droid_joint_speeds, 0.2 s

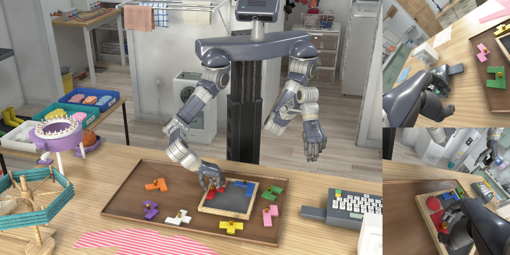R joints 54 60 -53 57 86 -107 -95, 485 -342 48, -1 8 -100, -6 99 8, 28, tips 14 25 124, 24 68 125, 7 69 126, -10 40 66, -21 39 59. L joints -51 49 37 100 -32 -98 -9, 522 40 149, 0 0 -100, -99 11 0, 28, tips 15 -25 125, 23 -68 125, 6 -68 125, -10 -40 66, -21 -39 59. Torso joints 623. Base. Camera 1776 -676 999, -87 18 -46, 21 98 -3

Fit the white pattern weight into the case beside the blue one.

[0.03, 0.12, 0.14, 0.07, 0.04, -0.03, 0.37, 0.70, 0.000, 0.000, 0.000, 0.000, 0.000, 0.000, 0.000, 0.000, 0.000, 0.000, 0.000, 0.000, 0.000, -0.001, 0.005, 0.00, 0.00, 0.00, 0.00, 0.00, 0.00, 0.00, 0.70, 0.000, 0.000, 0.000, 0.000, 0.000, 0.000, 0.000, 0.000, 0.000, 0.000, 0.000, 0.000, 0.000, 0.000, 0.000, 0.000, 0.000, 0.000, 0.00]
